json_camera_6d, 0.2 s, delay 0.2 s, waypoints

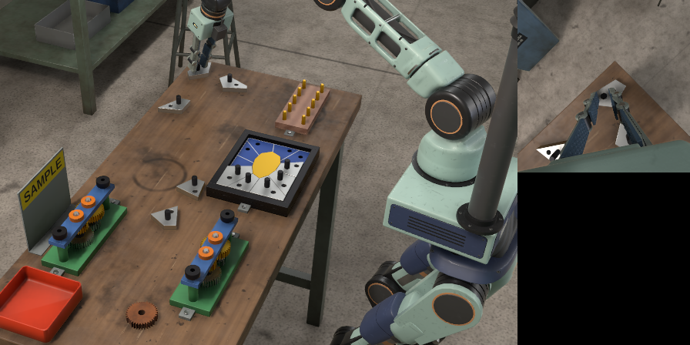R -159 -294 2127, -25 58 78, 76 -38 53, 25. Base. Camera 1126, 3 -79 -62
{"arm": {"position": [-0.159, -0.294, 2.127], "rotation": [-0.606, -0.717, 0.344, 0.756, -0.384, 0.530], "gripper": 0.025}, "base": [0.000, 0.000, 0.000]}

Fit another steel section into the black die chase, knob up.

{"arm": {"position": [-0.159, -0.294, 2.127], "rotation": [-0.602, -0.718, 0.349, 0.760, -0.380, 0.527], "gripper": 0.000}, "base": [0.000, 0.000, 0.000]}
